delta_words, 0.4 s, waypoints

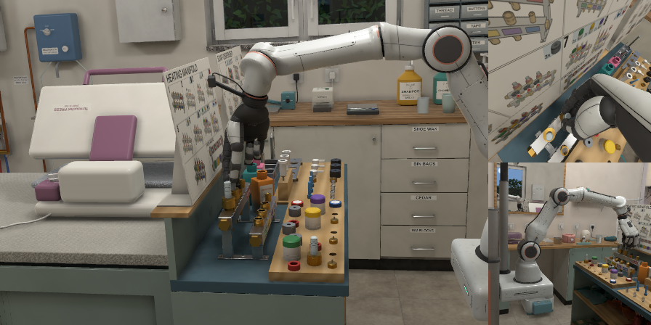R -50 394 1403, -16 91 -38, -19 35 92, 10, tips 20 51 176, 33 79 177, 9 85 178, -14 57 90, -30 55 81. Base. Camera 1435, -1 25 97, 100 5 0

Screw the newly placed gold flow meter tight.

R left 1 down 1 near 2 cw 38 close 10t504521492i498492497m499487495r500501494l501502495 B500500500
